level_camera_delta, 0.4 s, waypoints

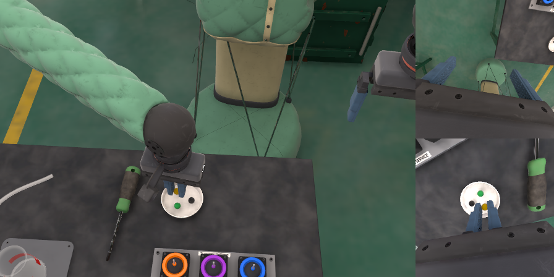R -65 762 394, 0 100 0, -97 0 22, 12. L 294 540 408, 0 100 0, -99 0 17, 110. Camera 809, 0 83 56, 100 0 0

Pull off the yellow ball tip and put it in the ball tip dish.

R502500499500500500488 L500500500500500500500
